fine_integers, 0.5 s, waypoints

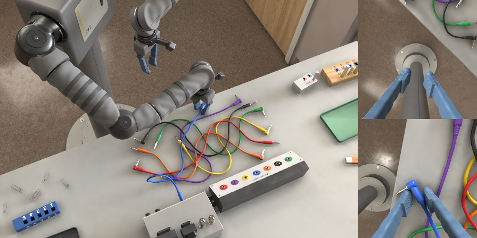R 530 -1 16, 2 6 -100, 94 -34 0, 21. L 316 -17 209, 0 0 -100, -17 -98 0, 26. Camera 767 -806 1411, -19 45 -87, 92 40 1
52985,-139,1599,-25425,-17840,-840,2149,31598,-1671,20872,31293,-2728,32,2589

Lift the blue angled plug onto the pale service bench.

53155,-622,2088,-25031,-18300,-838,3256,31599,-1667,20872,31293,-2727,31,2589
